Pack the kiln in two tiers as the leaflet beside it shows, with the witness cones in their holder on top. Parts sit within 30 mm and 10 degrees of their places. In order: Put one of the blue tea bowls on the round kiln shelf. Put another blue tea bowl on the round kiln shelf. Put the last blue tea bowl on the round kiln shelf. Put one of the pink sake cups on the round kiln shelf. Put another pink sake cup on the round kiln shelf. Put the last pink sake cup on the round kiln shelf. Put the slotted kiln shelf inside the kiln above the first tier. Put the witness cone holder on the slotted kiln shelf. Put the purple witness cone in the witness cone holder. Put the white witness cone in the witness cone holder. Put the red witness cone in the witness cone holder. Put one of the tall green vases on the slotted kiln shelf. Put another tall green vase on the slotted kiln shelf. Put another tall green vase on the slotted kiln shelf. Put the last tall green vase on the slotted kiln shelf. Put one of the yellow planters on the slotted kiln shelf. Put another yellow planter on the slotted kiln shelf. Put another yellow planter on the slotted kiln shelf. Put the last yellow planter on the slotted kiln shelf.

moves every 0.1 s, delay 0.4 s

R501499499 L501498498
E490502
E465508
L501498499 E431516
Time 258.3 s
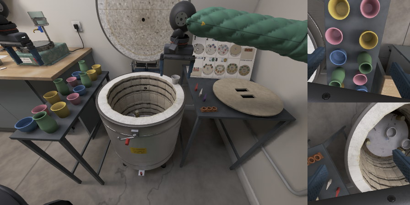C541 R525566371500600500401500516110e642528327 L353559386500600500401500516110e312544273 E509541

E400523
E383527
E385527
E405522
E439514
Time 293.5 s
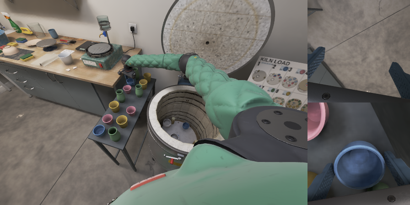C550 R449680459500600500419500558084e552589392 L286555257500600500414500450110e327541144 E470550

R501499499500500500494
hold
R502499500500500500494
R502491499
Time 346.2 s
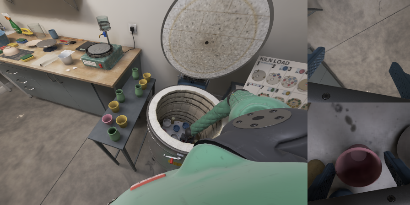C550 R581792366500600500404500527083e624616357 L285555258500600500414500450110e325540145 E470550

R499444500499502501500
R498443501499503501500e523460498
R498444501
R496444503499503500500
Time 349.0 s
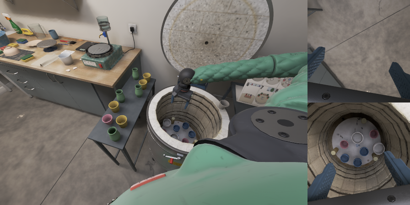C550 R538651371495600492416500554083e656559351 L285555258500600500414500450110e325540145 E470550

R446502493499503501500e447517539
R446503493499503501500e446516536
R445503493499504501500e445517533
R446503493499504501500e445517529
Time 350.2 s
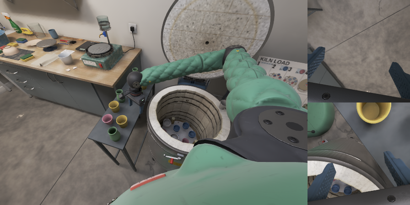C550 R467653362491599489425500566083e593579389 L285555258500600500414500450110e326540144 E470550

R449502493500502501500e444509505
R453502493500502501500e448506503
R461501495500502501500
R470500496
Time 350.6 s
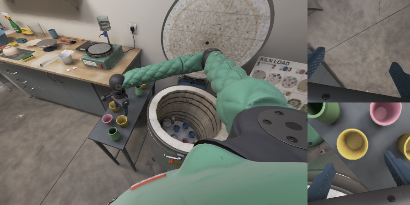C550 R444654359489599488428500569083e570585393 L286555258500600500414500450110e326540144 E470550

R483499497500501501500
hold
hold
R502499500
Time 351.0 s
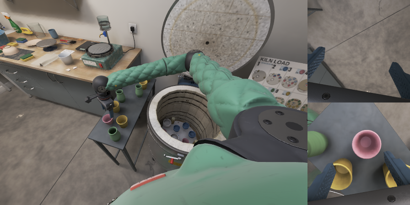C550 R426655357488599488430500571083e553586393 L286555258500600500414500450110e327540144 E470550

hold
hold
R500515500500500500508
R501532501
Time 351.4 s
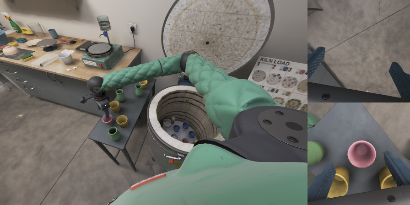C550 R423655356488599488430500572083e552587393 L286555258500600500414500450110e327540144 E470550

R501541501
R501539501
R501533501
R501524500
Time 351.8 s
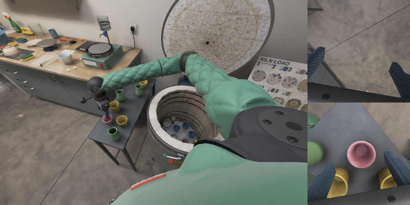C550 R422660356488599488430500572091e551590392 L286555258500600500414500450110e327540145 E470550

R501513500
hold
hold
hold
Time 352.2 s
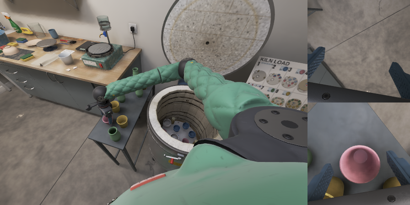C550 R422675357488599488430500572091e550597390 L286555258500600500414500450110e327540144 E470550

hold
hold
R502498500
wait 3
R501498499500500500494
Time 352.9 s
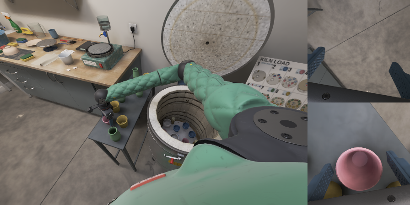C550 R422678357488599488430500572091e551598389 L286555258500600500414500450110e327540144 E470550

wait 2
R501499500500500500494
hold
R502499499500500500494
hold
R501499500500500501494
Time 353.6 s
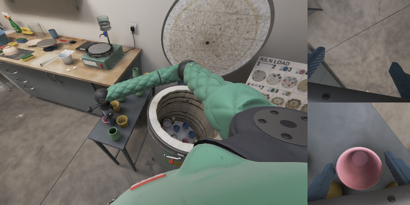C550 R422677357488599488430500572079e551598390 L286555258500600500414500450110e327540144 E470550

hold
R501499500500500500494
hold
R501498499500500500494
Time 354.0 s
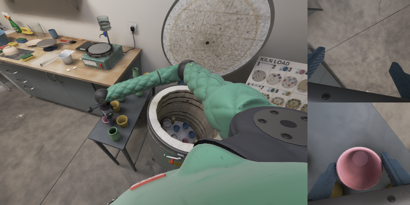C550 R422678357488599488430500572068e551598390 L286555258500600500414500450110e327540144 E470550

R502490499
R502475500
R503460500
R505449500
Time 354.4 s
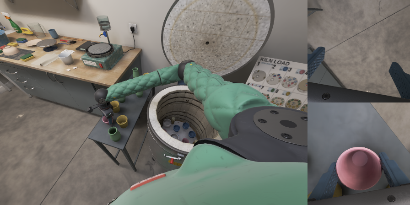C550 R422678357488599488430500572067e551598390 L286555258500600500414500450110e327540144 E470550

R515447500e509472509
R528453501e521475507
R541463503e535480504
R551477503
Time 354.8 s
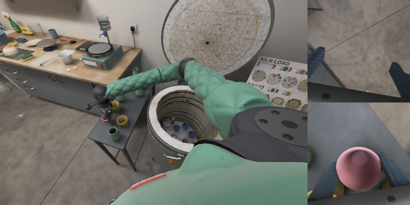C550 R423666357487598488430500572067e553591392 L286555258500600500414500450110e327540144 E470550

R557490503
R559496503
R560498504
R559499503
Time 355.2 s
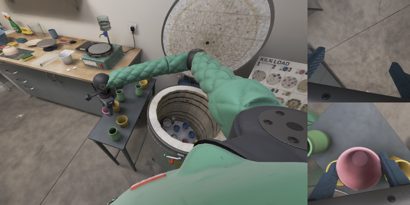C550 R435649358487598488430499572067e568582394 L286555258500600500414500450110e327541144 E470550

R559500503e554490485
R558499503e553488483
R558499504e553487480
R559499504e553488476
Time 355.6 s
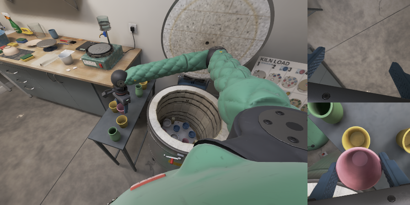C550 R459647359487598488430500572067e593579389 L286555258500600500414500450110e326541144 E470550

R558499503e551486474
R558499503
R559499504
R559499503
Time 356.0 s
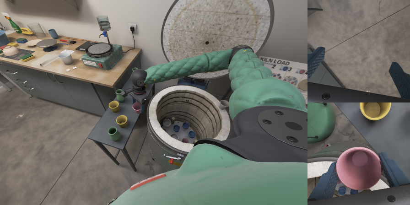C550 R483648361487598488430500572067e617573380 L285555258500600500414500450110e326540144 E470550

R559500503
R559500503
R558503503
R559507501
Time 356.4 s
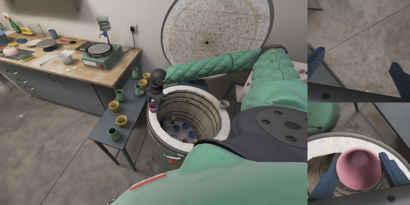C550 R506647363487598488430500572067e640566366 L285555258500600500414500450110e326540145 E470550

R556514500
R554521498
R548530496
R541538494
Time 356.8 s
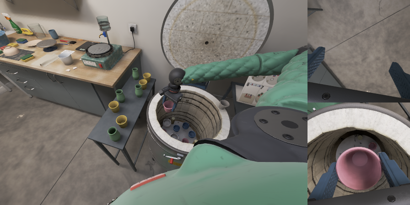C550 R530649364487598488430500572067e658558347 L285555258500600500414500450110e325540145 E470550

R533545492
R525550490
R517553489
R510553488
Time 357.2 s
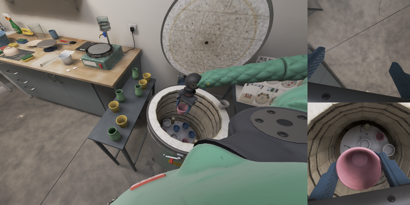C550 R550659364487598488430500572067e667552335 L285555258500600500414500450110e325540145 E470550

R506555487
R503554488
R502554487e481526523
R502554487e479527523
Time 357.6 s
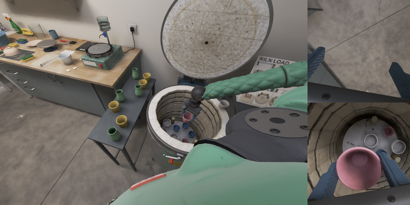C550 R560681360488598488430500572067e665556337 L285555258500600500414500450110e325540145 E470550

R502554488e477530522
R502554487e478532519
R502555487e477533518
R502554488
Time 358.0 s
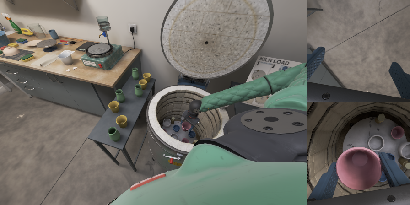C550 R561704354488598488430500572067e658567346 L285555258500600500414500450110e325540145 E470550

R502555489
R502556491
R501554493
R501555494e473539508
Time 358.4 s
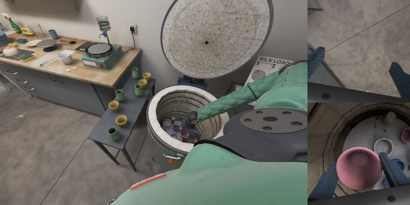C550 R561728349488598488430500572067e649580353 L285555258500600500414500450110e325540145 E470550

R501556496e471539507
R501556498e470540505
R501553499e471539502
R501548499e473535500
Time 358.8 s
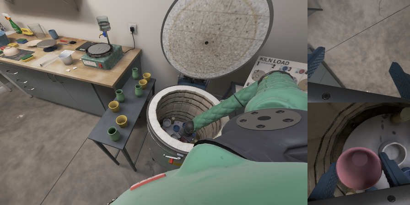C550 R562752346487598488430500572067e639596356 L285555258500600500414500450110e325540145 E470550

R501542499e474531500
R501534500
R501522500
R501510499
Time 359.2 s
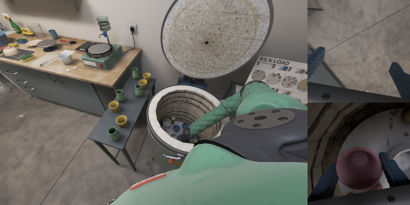C550 R562775345488598487430500572067e628612357 L285555258500600500414500450110e325540145 E470550

hold
R500499500
hold
R500504500
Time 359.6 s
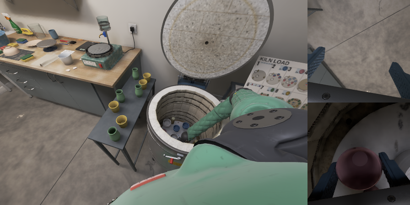C550 R562788345488598488430500572067e622620356 L285555258500600500414500450110e325540145 E470550

R499513499
R499518499
R500517500
R501511500
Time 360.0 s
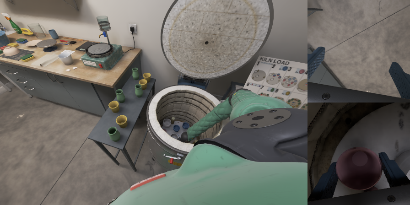C550 R562788345488598488430500572067e622620356 L285555258500600500414500450110e325540145 E470550

R501505499
hold
hold
hold
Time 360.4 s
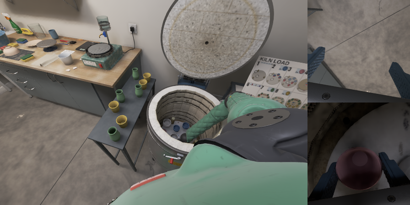C550 R561795345487598488430500572067e617625355 L285555258500600500414500450110e325540145 E470550

R501501499500500500516
hold
hold
hold
R500490500
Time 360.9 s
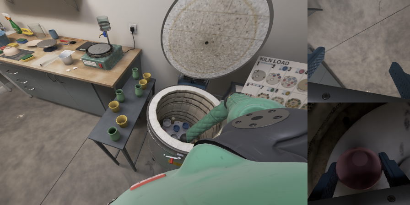C550 R562795345487598488430500572067e618625355 L285555258500600500414500450110e325540145 E470550

R500476500
R501461500e519473507
R501451499
R501446499
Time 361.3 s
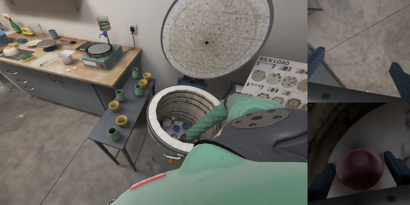C550 R562795345488598488430500572083e618625355 L285555258500600500414500450110e325540145 E470550

R501444500500502500500
R501442502500504500500
R502442503500504500500e526460499
R502444505500504500500e523461499
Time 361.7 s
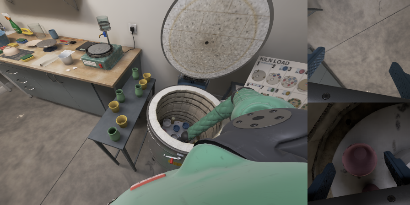C550 R562779345488599488430500572083e629612356 L285555258500600500414500450110e325540145 E470550

R503444506500505500500e524462495
R504443508500505499500e524463492
R504444510500505499500e523464490
R505444511500506499500e522463489
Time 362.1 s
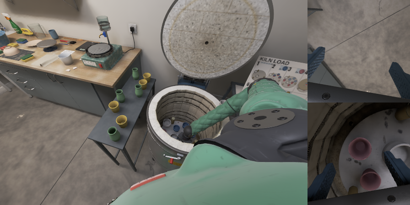C550 R562755346488599490434500575083e641595355 L285555258500600500414500450110e325540145 E470550

R506445511500506500500
R505444512501506500500
R506444512501506499500
R507444512500506499500
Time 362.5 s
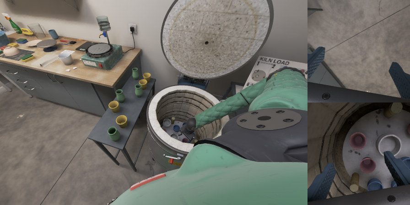C550 R563732350488599491440500580083e652579350 L285555258500600500414500450110e325540145 E470550

R509444512500506499500
R512445511500507499500
R517446509500507499500
R523450507500507499500
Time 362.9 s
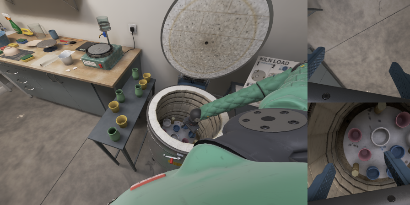C550 R565709355489599493447499585083e661564342 L285555258500600500414500450110e325540145 E470550

R530452505500507499500e523468460
R536458502500507499500
R542463499501507499500
R549469496501507499500
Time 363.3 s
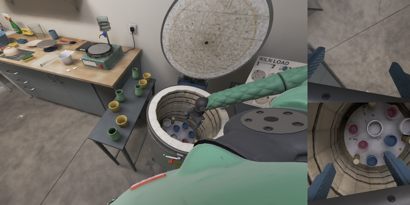C550 R571686360490599495455500589083e670549329 L285555258500600500414500450110e325540145 E470550

R553476494500507499500
R553484492500507499500e509472458
R555489490500507499500e507475459
R557494488500507499500e505475462
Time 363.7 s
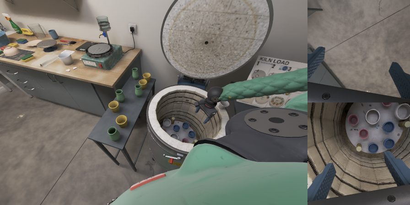C550 R586669360491600497465500594083e679535309 L285555258500600500414500450110e325540146 E470550

R556498488500507499500e502478469
R556500487500507498500e501481471
R556501486500507498500e500483473
R556502486501507499500e499485476
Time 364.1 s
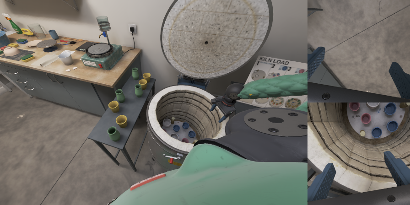C550 R609662357492600498474500597083e682523292 L284555259500600500414500450110e325540146 E470550

R558502486501507499500e499486476
R557501486500507498500e499489478
R557501486500507498500e499492480
R557501486500507499500e499493482
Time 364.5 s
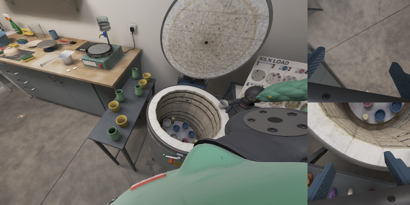C550 R631663352493600499484500599083e682515280 L284555259500600500414500450110e324539146 E470550

R556502486500507499500e500496483
R556502486500506498500e500499483
R556501486500506498500e500501485
R556501486500506499500e501504484
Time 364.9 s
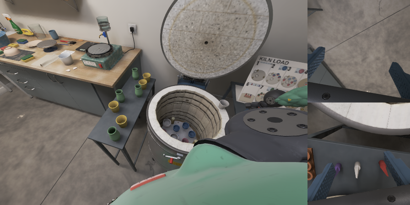C550 R655664347495600500494500600083e681511270 L284555259500600500414500450110e324539146 E470550

R555501486500506499500e502506485
R556502486500506499500e502508485
R555502486500505499500e502510486
R556502486500505498500e503514487
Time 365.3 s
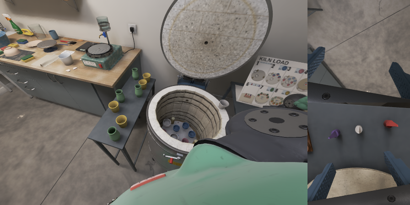C550 R678664341497600500504500600083e681511263 L284555259500600500414500450110e324539147 E470550

R556501486500505498500
R555501486500505499500
R551501487500504499500
R546501488500503499500
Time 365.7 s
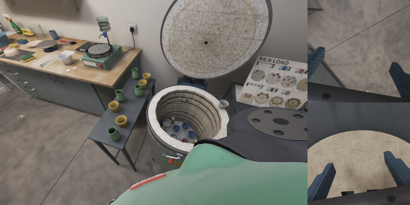C550 R701666336498600500512500599083e682516256 L284555259500600500414500450110e324539147 E470550

R538500490500502499500
R526500492500502499500
R512499497
hold
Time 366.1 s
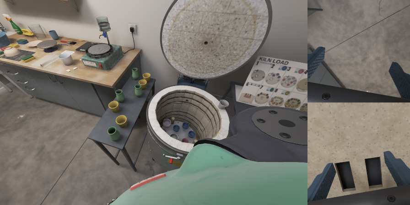C550 R723667331499600500518500598083e684523253 L284555259500600500414500450110e324539147 E470550

hold
hold
hold
hold
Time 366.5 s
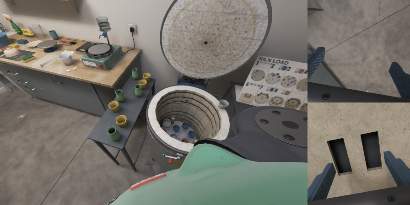C550 R732667329500600500520500598083e684525252 L284555259500600500414500450110e323539147 E470550

R499500499
Re500502498
hold
hold
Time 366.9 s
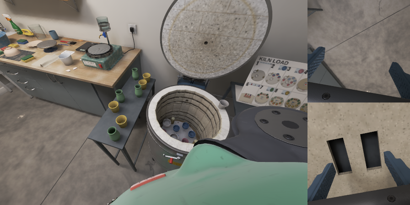C550 R732667329500600500520500598083e684525252 L284555259500600500414500450110e324539147 E470550

hold
R504511494500501500494
R507524491
R506531492500502500494
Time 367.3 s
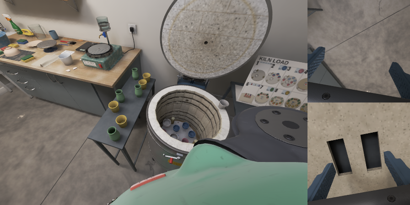C550 R732667329500600500520500598083e684525252 L284555259500600500414500450110e324539147 E470550

R504530495
R502527497500502500494
R501520499e502515506
R500510499500500500495e501509502
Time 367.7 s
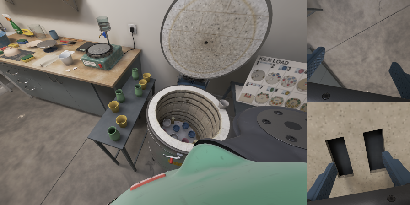C550 R734675327500600500522500598071e685530254 L284555259500600500414500450110e324539147 E470550

R500502499e500502501
Re500499501
hold
R500499499500500500460
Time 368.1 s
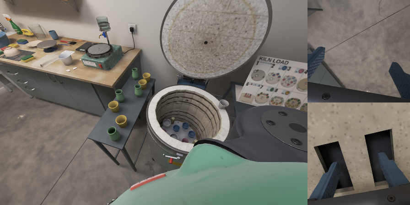C550 R734685326499600500523500597060e686537256 L284555259500600500414500450110e323539147 E470550

R500499499500500500460
R500499499500500500461
hold
R500497499
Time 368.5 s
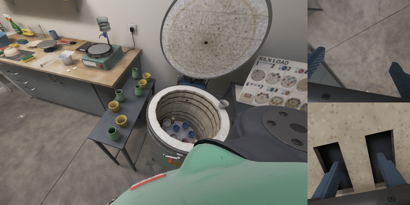C550 R734684326500600500523500597039e686537256 L284555259500600500414500450110e324539147 E470550

R499484499
R496469500
R489455503e495467489
R478443506e494463488
R468449509
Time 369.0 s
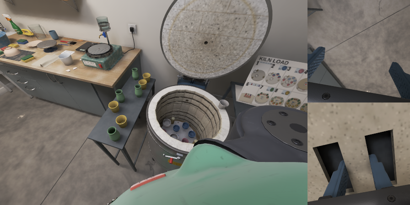C550 R734684326500600500523500597036e686536256 L284555259500600500414500450110e323539147 E470550

R462462512501500500500
R458477514
R457484516
R456489516e497486514
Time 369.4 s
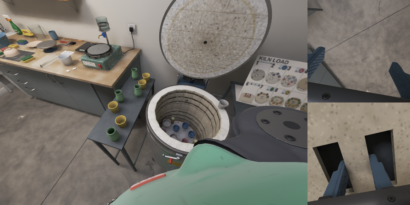C550 R727669328500600499523501597036e681521252 L283554259500600500414500450110e322539146 E470550

R455490516e497488515
R453490515500500501500e497490517
R453490514e497491518
R452491514e498495518
